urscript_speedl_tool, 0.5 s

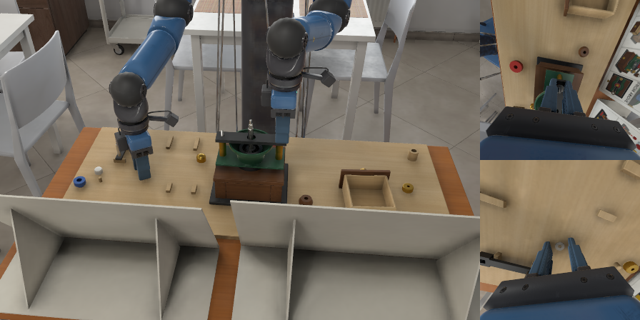R -243 763 914, 1 100 -1, 42 -1 -91, 33. L 89 621 861, 1 100 0, -10 0 -100, 16. Base. Camera 787, 0 63 78, 100 0 0

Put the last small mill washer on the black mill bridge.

speedl(in_tool([0.001, 0.000, 0.000, 0.01, 0.00, 0.00]), a=5) # right
rq_move(255) # right
speedl(in_tool([0.000, 0.000, 0.000, 0.00, 0.00, 0.00]), a=5) # left
rq_move(183) # left
set_base([0.000, 0.000, 0.000])
